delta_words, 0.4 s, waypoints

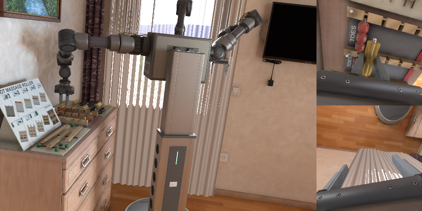R 485 254 2246, 0 100 0, -96 0 -26, 110. L -547 513 1847, 0 100 0, 100 0 -9, 27. Base. Camera 601, 3 24 97, 99 -11 0

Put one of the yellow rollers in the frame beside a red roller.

R up 1 tipaway 0 L right 9 down 14 near 66 tipaway 0 close 26 B500500500
